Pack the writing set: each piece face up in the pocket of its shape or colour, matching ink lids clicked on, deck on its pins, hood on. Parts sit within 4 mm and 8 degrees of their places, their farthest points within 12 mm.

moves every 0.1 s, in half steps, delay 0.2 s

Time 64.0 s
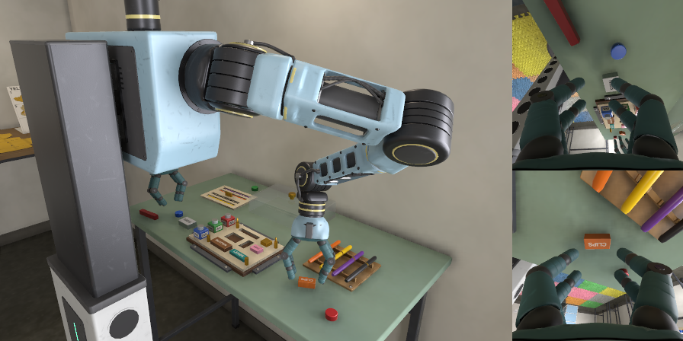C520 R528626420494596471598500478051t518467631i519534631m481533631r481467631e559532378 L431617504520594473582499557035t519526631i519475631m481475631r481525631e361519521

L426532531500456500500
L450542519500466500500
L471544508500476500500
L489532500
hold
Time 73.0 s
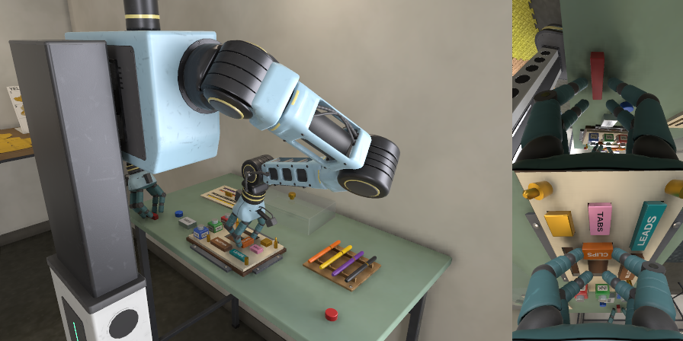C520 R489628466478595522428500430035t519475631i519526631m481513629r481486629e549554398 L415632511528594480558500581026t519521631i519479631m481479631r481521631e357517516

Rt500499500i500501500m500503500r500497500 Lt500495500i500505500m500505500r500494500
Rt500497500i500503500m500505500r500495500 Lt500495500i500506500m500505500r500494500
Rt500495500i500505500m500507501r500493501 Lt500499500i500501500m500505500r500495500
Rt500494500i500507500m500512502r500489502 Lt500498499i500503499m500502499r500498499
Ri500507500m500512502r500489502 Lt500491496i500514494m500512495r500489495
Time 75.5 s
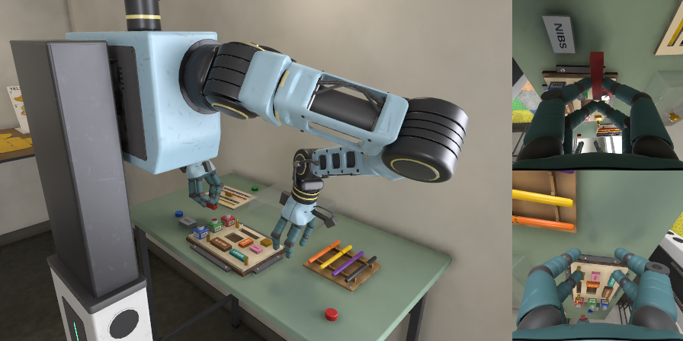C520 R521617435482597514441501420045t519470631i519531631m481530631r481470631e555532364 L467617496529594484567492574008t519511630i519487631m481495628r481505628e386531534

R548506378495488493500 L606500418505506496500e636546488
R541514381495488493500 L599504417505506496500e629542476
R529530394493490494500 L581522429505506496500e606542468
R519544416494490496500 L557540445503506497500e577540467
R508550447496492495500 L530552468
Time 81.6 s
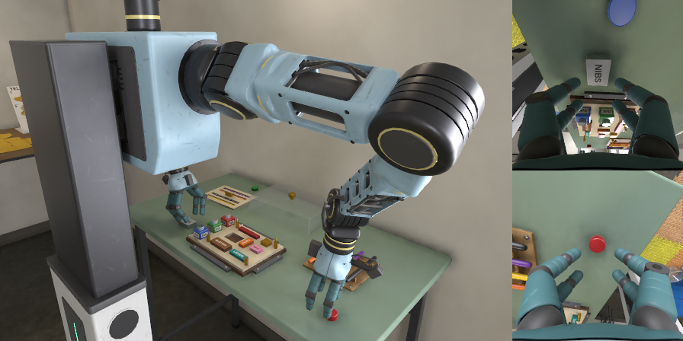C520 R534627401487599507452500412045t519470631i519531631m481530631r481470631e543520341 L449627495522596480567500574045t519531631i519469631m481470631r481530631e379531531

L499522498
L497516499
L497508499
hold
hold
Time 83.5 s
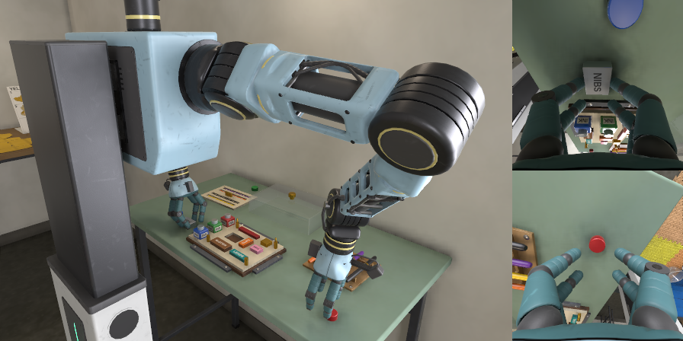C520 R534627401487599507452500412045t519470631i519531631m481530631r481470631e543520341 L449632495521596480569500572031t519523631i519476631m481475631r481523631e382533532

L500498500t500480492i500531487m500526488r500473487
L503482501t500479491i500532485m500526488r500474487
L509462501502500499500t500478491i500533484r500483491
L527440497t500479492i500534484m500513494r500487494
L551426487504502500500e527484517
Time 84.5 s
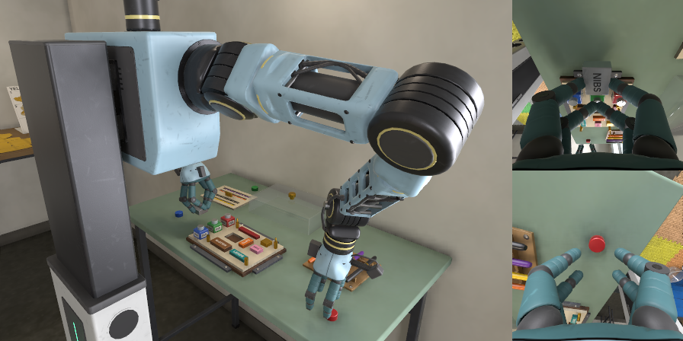C520 R534627401487599507452500412045t519470631i519531631m481530631r481470631e543520341 L461618492521596483570497571027t519521630i519477631m481493626r481504626e390532535

L596506403507504497500t500485496i500525491m500505498r500495498e647550477
L573528410507502497500t500487496i500522492m500503499r500498499
L549546425506502498500t500489497i500519494m500501500r500500499
L522558454t500491498i500516495m500497501r500503501
L504556479t500492498i500513496m500495502r500505502
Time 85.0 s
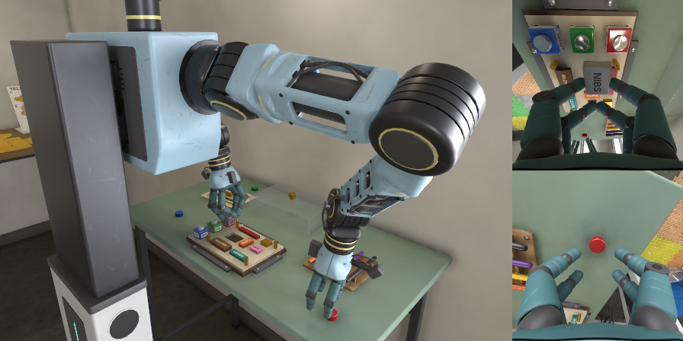C520 R534627401487599507452500412045t519470631i519531631m481530631r481470631e543520341 L484617474521597488572493569028t519522631i519477631m481493626r481505626e420542534

L496538495t500493498r500505502
Li500512497m500496502
Lt500492498i500514496m500499500r500501500
Lt500489497i500517494m500504498r500496498
L498500501t500488496i500519493m500506497r500494497
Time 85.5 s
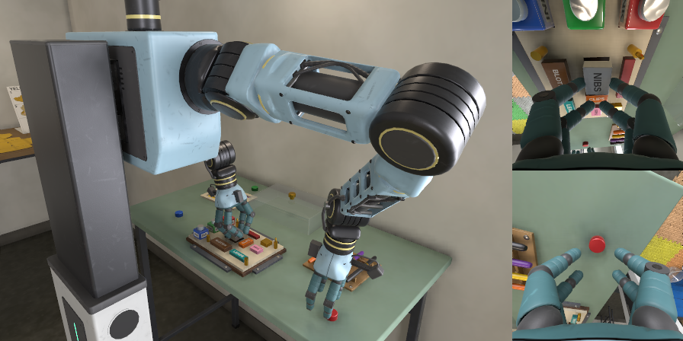C520 R534627401487599507452500412045t519470631i519531631m481530631r481470631e543520341 L487626468522597489572492569029t519522631i519477631m481488628r481511628e426549529

R497500499t500504500i500496500m500496500r500504500 Lt500487496i500520493m500506497r500494497
R498506501t500506499i500491499m500491499r500508499 L498504501503500501500m500503499r500496499
R498512501t500503500i500496500m500497500r500503500 L497506499t500488497i500519494m500501500r500499500
R498520501t500507498i500488497m500489497r500511497 L497506499503500503500t500489497i500518494r500500501
R498524501500498500500t500499500i500501500m500501500r500499500 L497506499i500517495m500499501r500501501
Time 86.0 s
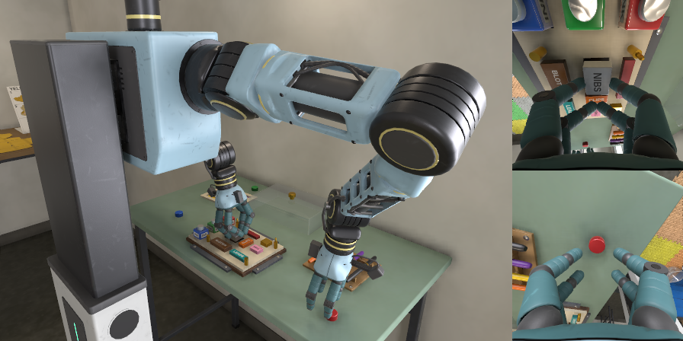C520 R534628401487599507452500412038t519473631i519528631m481527631r481472631e543520342 L487626468522597489572492569028t519522631i519477631m481492626r481506626e426549529

R498522501r500498501 L498504496t500491497i500515495m500497501r500503501
R498516501 L498504494t500492498i500513496m500496501r500504501
Rm500503501 L498504496494500501500t500494499i500511497m500495502r500505502
L498504501487500501500t500493498i500512497m500497501r500503501
L498504505484500503500t500490497i500516495m500502499r500498499
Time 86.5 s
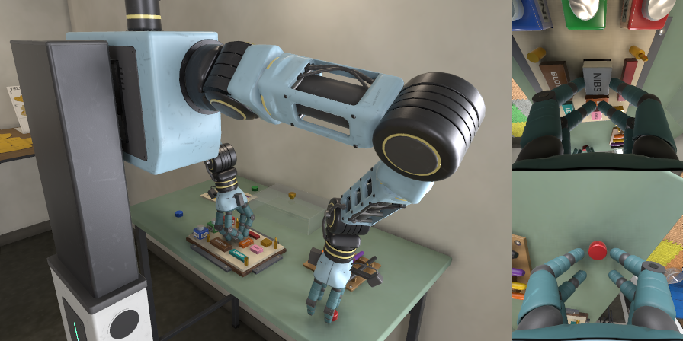C520 R534632401487599507453500412035t519474631i519525631m481525631r481475631e545523344 L487628468520597491572492569029t519522631i519477631m481490628r481509627e427550528

L499506507484500503500t500489496m500504498r500496498
L498504505487500501500t500488496i500518494m500505498r500494498
Lt500487496i500519494m500505498r500495498
Lt500486496i500522493m500506498r500494498
Lt500488497i500519494m500502500r500499500
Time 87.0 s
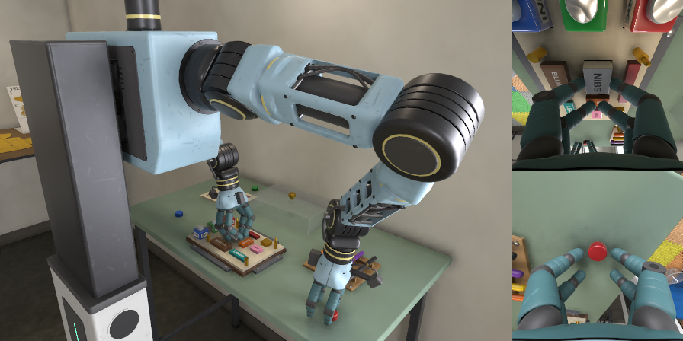C520 R534633401487599507453500412036t519474631i519526631m481526631r481474631e545523344 L487628468519596481572500569028t519522631i519477631m481490627r481508627e425549529

L498504501i500518494m500501500
Rt500505500i500495500m500494500r500506500 Lt500492498i500513496m500499500r500501500
Rt500502500i500498500m500498499r500502499 L498502501t500497499i500505499m500500499r500500499
R498500501t500504499i500493498m500492498r500508498 Lt500501500i500499500m500499500
Rt500504500i500496500m500495500r500505500 Lt500503500i500497500m500498500r500502500
Rr500503501 L498498501t500505500i500495500m500495501r500505501
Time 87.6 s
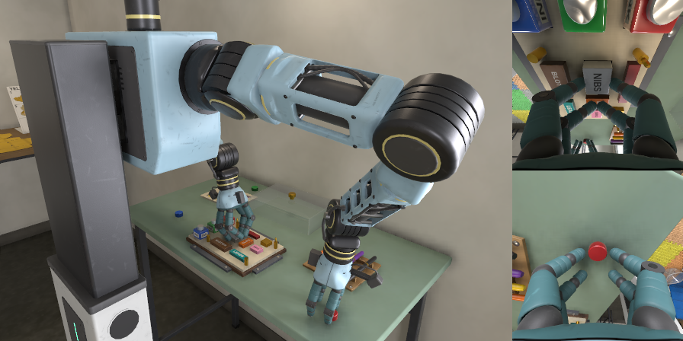C520 R534633401487599507453500412031t519476631i519524631m481524631r481477631e545523344 L487628468519596480572500569029t519522631i519477631m481492627r481507627e424549529

R497500499t500503501i500498501m500497501r500503501 L498486501t500507500i500493500m500487503r500515503e504490505
Rt500504501i500497501m500496501r500504501 L496468502t500507500i500493500m500486503r500516504e502482510
Rt500502500i500499500m500497500 L498446510500494500500t500501500i500499500m500487503r500514503e496472517
R498496501t500502499i500496499m500496499r500504499 L500434520500488500500t500498500i500502500r500509502
R499480503t500505498i500490497m500492497r500508497 L505438548499480498500m500495501
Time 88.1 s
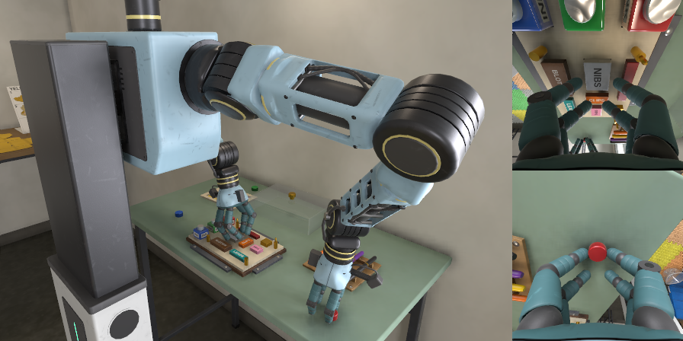C520 R534633401487599507453500412023t519481631i519520631m481518631r481482631e545523344 L487626469519596480572500569043t519530631i519471631m481482629r481518629e425548530

R499462507t500507497i500486495m500489495r500511495 L511452576499474498500r500503501
R496438526500496500500i500487495 L514472599499470498500
R488424549500494500500t500509497i500486495m500493497r500507497 L514486609501468497500
R475428580500492500500m500496499 L515494611501466497500r500501500
R464444604500492500500r500503499 L515498611501466497500e463478511
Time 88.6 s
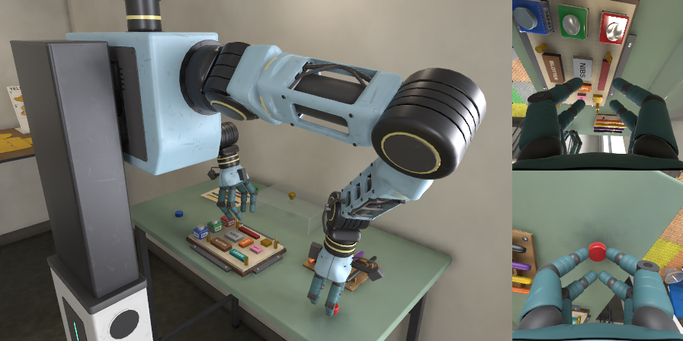C520 R534628402487599507453500412020t519482630i519518631m481507627r481493628e544521342 L489615480522596483561500579039t519528631i519472631m481473631r481526631e418541534

R451466621500492500500e558546591 L515500611499466498500e469478509
R446480627500492500500 L517500612498466496500
R439490628500492500500 L517500612500466496500
R436496625500492500500 L515500611501468497500
R431498623500492500500 L514498609501468497500
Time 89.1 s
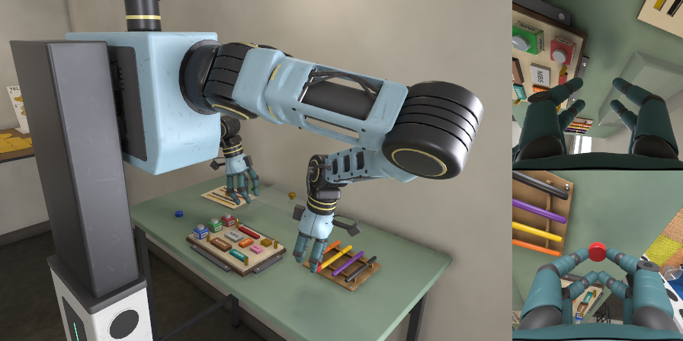C520 R527617423487599506459500409020t519482630i519518631m481506628r481493628e552527355 L493614504527595488540500592039t519528631i519472631m481473631r481527631e410537537

R427498620503490501500e514548646 L516498609501468497500
R422500618503490501500e503542644 L516498609501466497500
R419498615503490501500 L516498609501466497500
R415498612502492499500 L516498609501466497500
R412498609502492499500 L516498609501466497500
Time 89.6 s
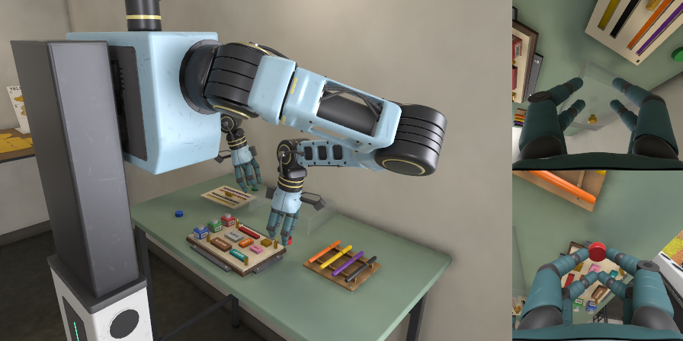C520 R512617450486599505465499406020t519482630i519518631m481506628r481493628e558538385 L496614528531595495517499599039t519528631i519472631m481473631r481527631e408535537

R408498606502492499500 L516502609501466497500
R405498603503492501500 L517504606501466497500e534500499
R403498600503492501500 L515516602501468497500
R404500595503492501500 L516526593501470497500
R409500588503492501500 L511540571501472497500
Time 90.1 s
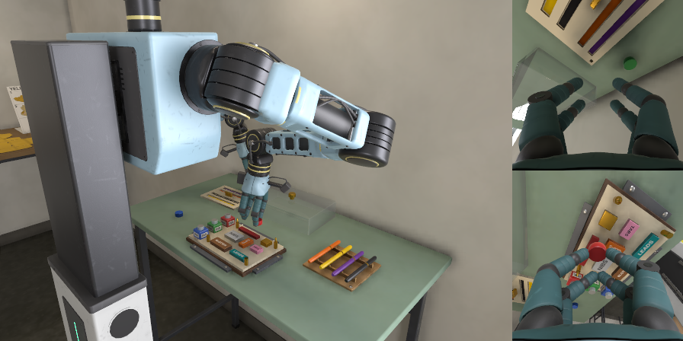C520 R494616473486599504471499404020t519482630i519518631m481506628r481493628e549545414 L500615552533594503492500600039t519528631i519472631m481473631r481527631e411536537

R419502576503492501500 L508550549502476499500
R442512553 L504550524502484499500
R464520533 L501542508502490499500
R486518513 L501526497
R494510502
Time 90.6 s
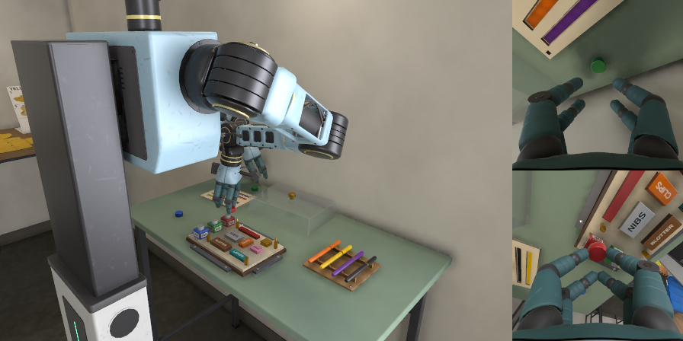C520 R475617492486599503476499403020t519482630i519518631m481506628r481493628e533548433 L502623567533594509473501596039t519528631i519472631m481473631r481527631e420540535

L500502496
hold
hold
hold
hold
R503500497
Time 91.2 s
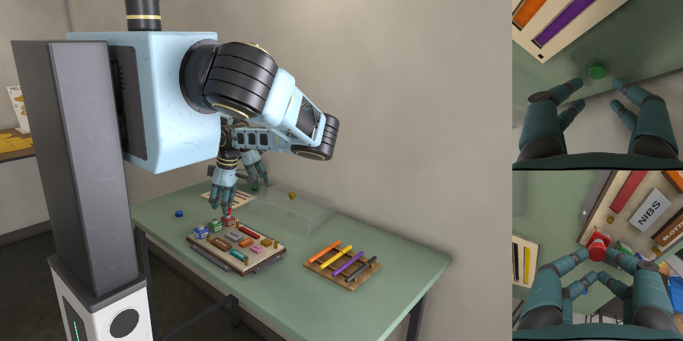C520 R473619494485599504477500403020t519482630i519518631m481506628r481493628e530549435 L502627567533594510471500596039t519528631i519472631m481473631r481527631e421542534

R504500494 L500496496
hold
hold
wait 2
R499502498 L499506498t500498500i500503500m500502500r500497500
R499506498500498500500 L499512498t500495499i500508498m500508498r500492498
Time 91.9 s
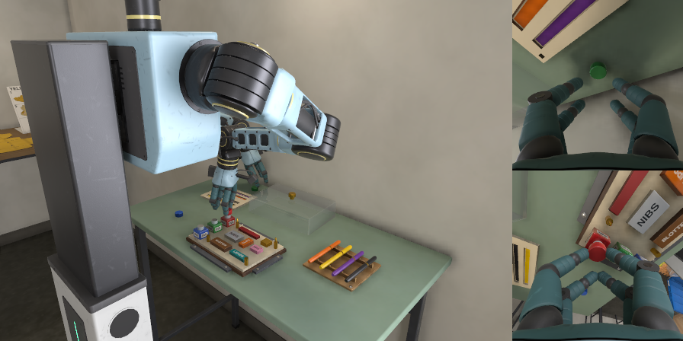C520 R474620493485599504477500403020t519482630i519518631m481506628r481493628e531550434 L502627567533594510471500596039t519528631i519472631m481473631r481527631e421542534

R499508498 L498520496t500498500i500503500m500503500r500497500
R499510498 L498524496t500501500i500499500m500498500r500502500
R498512496 L498520496m500496501r500504501
R498512496 L501514497
L499506498
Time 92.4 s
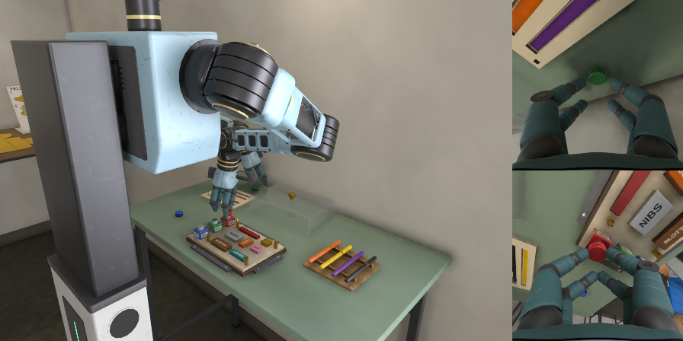C520 R473621493485599503478500403020t519482630i519518631m481506628r481493628e530550434 L502630567533594510471500596034t519526631i519476631m481476630r481525631e422543533

R501504497
hold
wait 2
Rt500504499i500493498m500499499r500502499 L498500496t500489500i500510500m500510500r500489500
R499498498t500501500i500501500m500499500r500499500 Lt500498500i500504499m500504499r500495499
Rt500498500i500502500m500502500r500498500 Lt500497500i500503500m500503500r500496500
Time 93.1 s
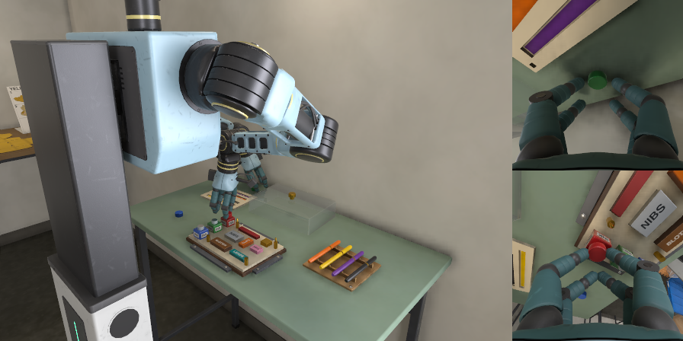C520 R473623493485599503478500403020t519482630i519518631m481506628r481493628e530551434 L502632567533594510471500596036t519527631i519474631m481474631r481526631e423544532

R499496498t500496500i500504500m500504500r500496500 Lt500496500i500504500m500504500r500495500
R498490496t500495500i500504500m500505500r500496500 Lt500496501i500503501
R500482496t500497500i500503500m500506501r500495501 Lt500496500i500504500
R507474495t500499500i500501500m500510502r500490502 L501500497t500499499i500502499r500498499
R517470493500502500500m500510502r500490502 L501498497t500496498i500507498m500505498r500494498
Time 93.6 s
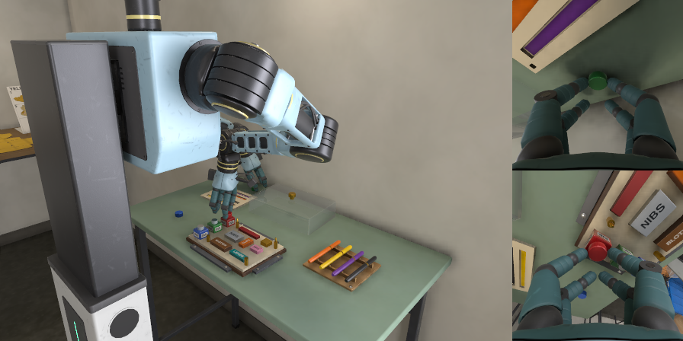C520 R473622493485599503478500403028t519478631i519522631m481510628r481490628e530550434 L502632567533594510471500596023t519520631i519480631m481481631r481518631e423544532

R531474487m500509502r500491502 L501484497500502500500t500492497i500512496m500510496r500490496
R544484481500502500500 L501464493502504499500i500513495m500510496r500490496
R555492477500502500500r500497501 L497436482502512499500t500495499i500508497m500503499r500497499
R563496475500502500500m500502501r500498501 L493420464500518500500t500498500i500504499m500496502r500504502
R567496474500502500500 L484418437500524500500t500496499i500505498m500496501r500504501
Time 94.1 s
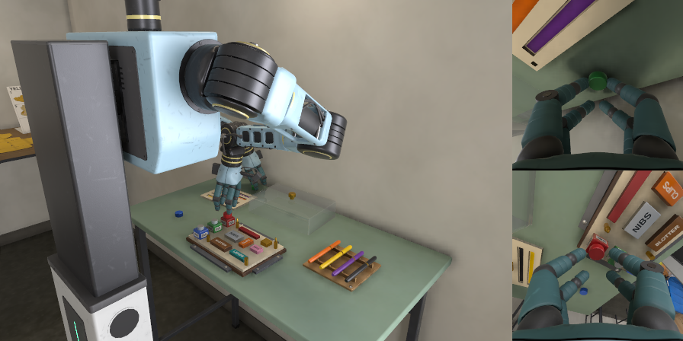C520 R478617492485599504476500403030t519477631i519523631m481521630r481479630e534548432 L502630567533594510472500596021t519519630i519482631m481490628r481509628e422543533

R569498473 L475432411500528500500t500495498i500507498m500499500r500501500
R564500473500502500500 L468452388500532500500t500494498i500508497m500502499r500498499
R561500474500504500500 L463470377498532501500t500493498i500510497m500503499r500497499
R555500477 L460486371498532501500i500511496m500504499r500496499
R550500481 L458496370498532501500t500493498i500512496m500504499r500496499e463492500
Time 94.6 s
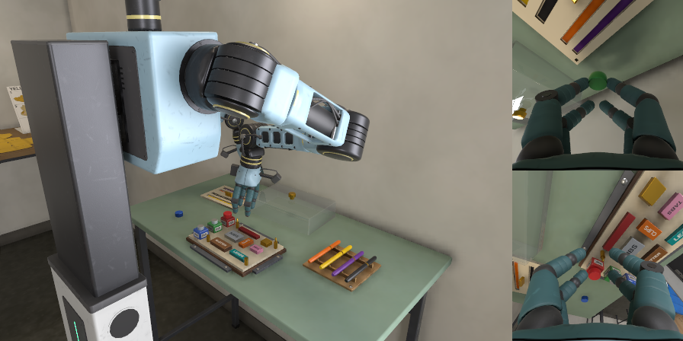C520 R493617486485599504475500403030t519477631i519523631m481523631r481477631e544546421 L498615551535594504491499600021t519519630i519482631m481489628r481510628e407535537

R542502482 L456500371498532501500
R535504485500502500500 L456500371498532501500
R528508488 L454500372498530501500
R520508491 L452500372498530501500
R512508493 L452500371498530501500
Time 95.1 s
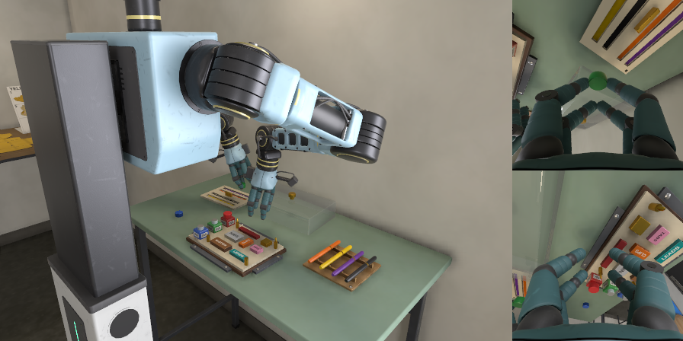C520 R502617483485599504473500404030t519477631i519523631m481523631r481477631e548545416 L490614527534594497511499599020t519519630i519482630m481492628r481506628e401534537

L450500373498530501500e492506497
L450500373498530501500
L453500379498530501500
R499498498 L457504388498526501500t500494498i500510497m500499500r500501500
L461510404498522501500t500495499i500508498m500498501r500502501
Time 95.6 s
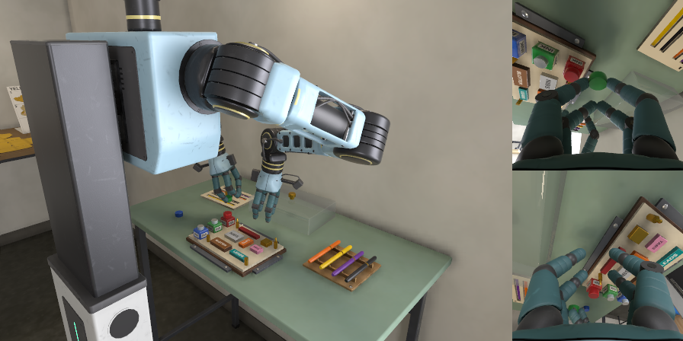C520 R505619482485599504473500404030t519477631i519523631m481523631r481477631e549545415 L480614500533594490532499595020t519519630i519482630m481492628r481506628e397536536

L472522434498516501500t500498500i500504499m500494502r500506502
L483530460500510500500
L492524482500506500500
Lt500497499
Lt500495499i500506499m500501500r500499500
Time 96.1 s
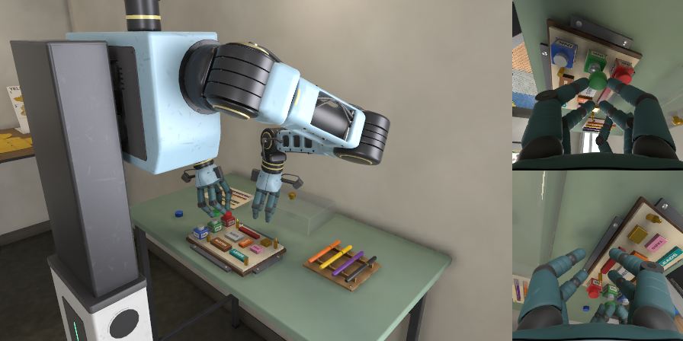C520 R505618482485599504473500404030t519477631i519523631m481523631r481477631e549545415 L473617482531594484546500589022t519519631i519481631m481488629r481511629e398541534

L499500498
hold
hold
hold
Li500508498
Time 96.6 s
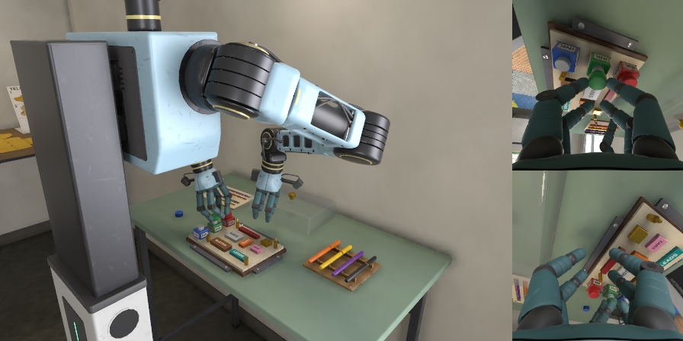C520 R505618482485599504473500404030t519477631i519523631m481523631r481477631e549545415 L473619481530594484547500588021t519519631i519481631m481488629r481511629e398542534

L500500500
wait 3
L499502498
L498506496
L498510496
L498510496
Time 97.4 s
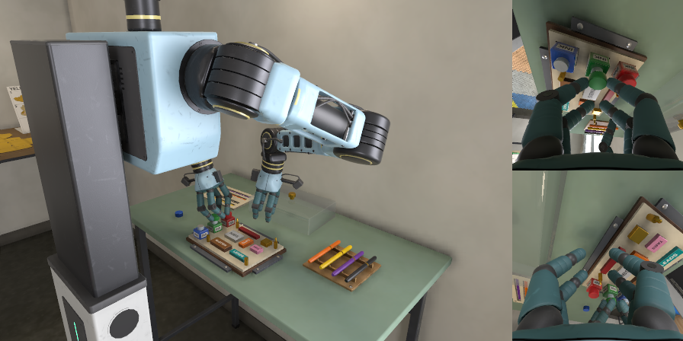C520 R505618482485599504473500404030t519477631i519523631m481523631r481477631e549545415 L473619482530594484547500588021t519519631i519481631m481488629r481511629e398542534

L499512498
L499512498
L500510500
hold
R499500498 L499502498i500508497m500501500
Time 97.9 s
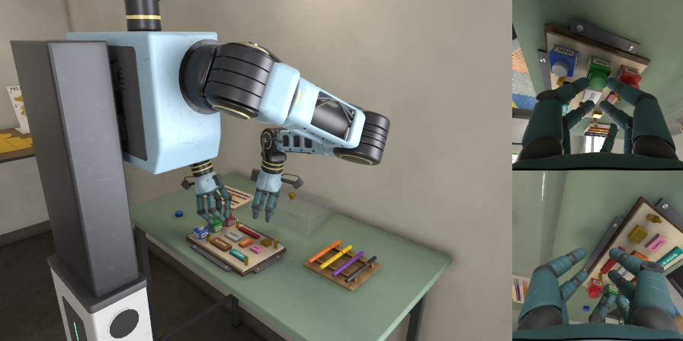C520 R505618482485599504473500404030t519477631i519523631m481523631r481477631e549545415 L473622481530594484547500588021t519519631i519481631m481488629r481511629e399543533

Lt500495498i500509496m500502499r500498499
Lt500494498i500510496m500503499r500497499
Lt500495499i500508498
Lt500498500i500503500m500500501r500501500
L499498498t500501501i500499501m500497501r500503501
Lt500503500i500497500m500495501r500506501
L499496498t500505500i500495500m500493501r500507501
L495484504500502500500t500509499i500491499m500488501r500513501e497482508
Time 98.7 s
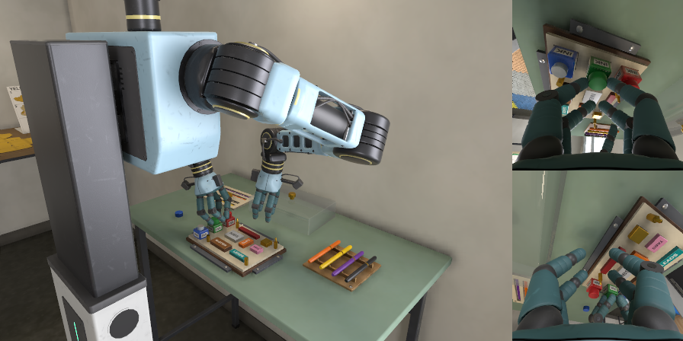C520 R505619482485599504473500404030t519477631i519523631m481523631r481477631e549545415 L473622482530594484547500588022t519519631i519481631m481489629r481510629e399544533

L487470514501506502500t500505500i500494500m500489501r500512501
L464470539504518505500i500497500m500491501
L440482564508528509500r500505501
L419494585511538511500r500503501
L406498592512542512500
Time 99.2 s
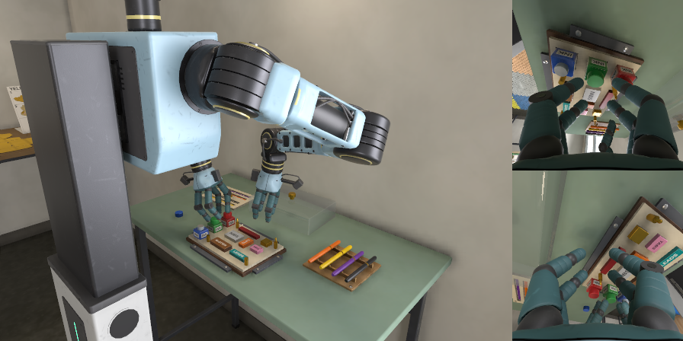C520 R505619482485599504473500404030t519477631i519523631m481523631r481477631e549545415 L469618486528595483552500585037t519527631i519473631m481476631r481524630e393537535

L397502590512544512500m500499500
L394508584512542512500
L403524567512540512500
L418540552509534511500
L445550530508526509500
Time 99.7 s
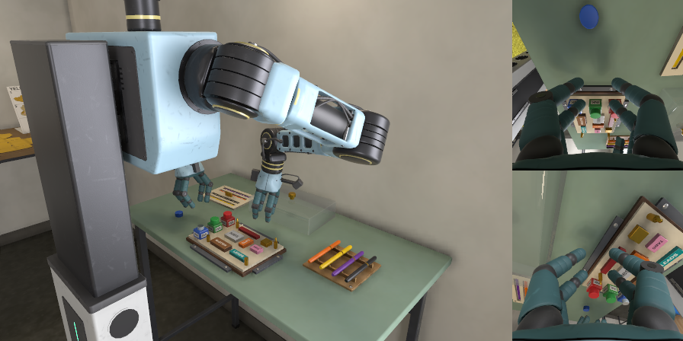C520 R505619482485599504473500404030t519477631i519523631m481523631r481477631e549545415 L451618503517597484573498568037t519527631i519473631m481474631r481526631e378528531

L471550513505518507500
L490534502
L497516497503504501500
hold
hold
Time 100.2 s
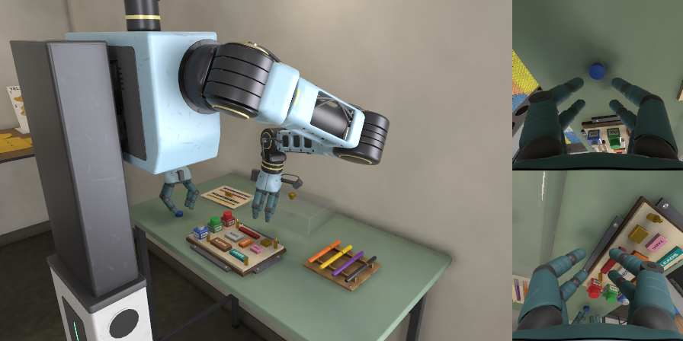C520 R505619482485599504473500404030t519477631i519523631m481523631r481477631e549545415 L439627510508599487585500553037t519527631i519473631m481474631r481526631e375527530

hold
L500506500
L499512503
L498520501
L499524498e517506508
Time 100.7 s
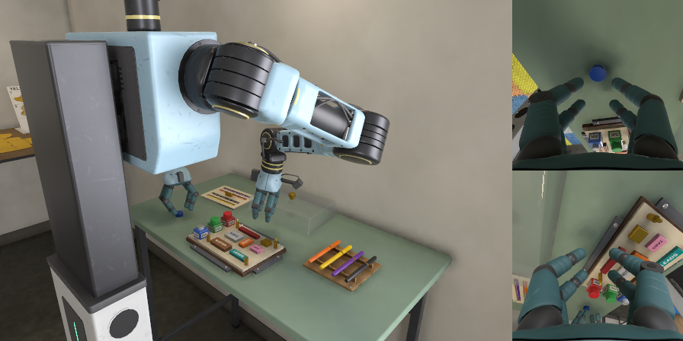C520 R505619482485599504473500404030t519477631i519523631m481523631r481477631e549545415 L439628510508599487585500553037t519527631i519473631m481474631r481526631e375528530

L499522498
L499514498
L499506498
hold
hold
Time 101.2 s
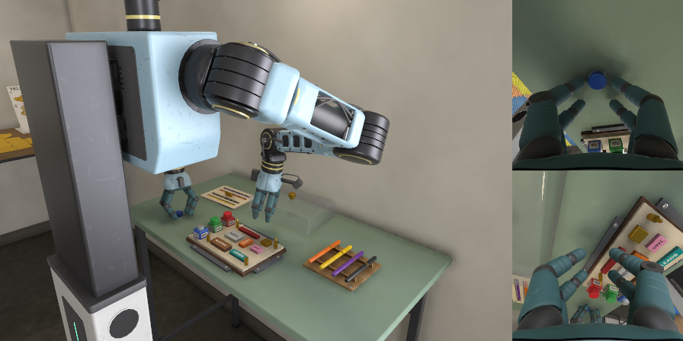C520 R505619482485599504473500404030t519477631i519523631m481523631r481477631e549545415 L439633510508599487585500553037t519527631i519473631m481474631r481526631e377529531

L501500497
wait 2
Lt500493500i500506500m500506500r500494500
L499500498t500498500i500502500m500502500r500497500
Lt500495498i500508498m500507498r500492498
Lt500491497i500513496m500513496r500487496
